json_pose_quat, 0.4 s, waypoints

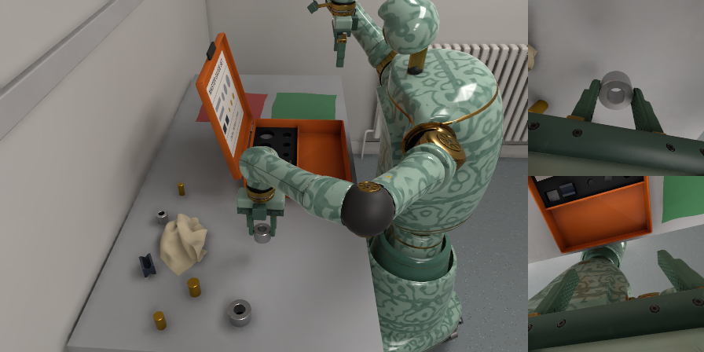R 294 -187 367, 0 0 -100, 0 -100 0, 110. L 492 289 101, 0 1 -100, -100 3 0, 43. Base. Camera 413 1018 861, 8 -78 -62, -100 -8 -2
{"right": {"position": [0.294, -0.187, 0.367], "rotation": [0.000, -1.000, 0.000, 0.001], "gripper": 0.110}, "left": {"position": [0.492, 0.289, 0.101], "rotation": [0.003, -0.696, 0.718, 0.002], "gripper": 0.043}, "base": [0.000, 0.000, 0.000]}

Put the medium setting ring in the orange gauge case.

{"left": {"position": [0.420, 0.209, 0.141], "rotation": [0.000, -0.639, 0.769, 0.000], "gripper": 0.033}, "base": [0.000, 0.000, -0.001]}
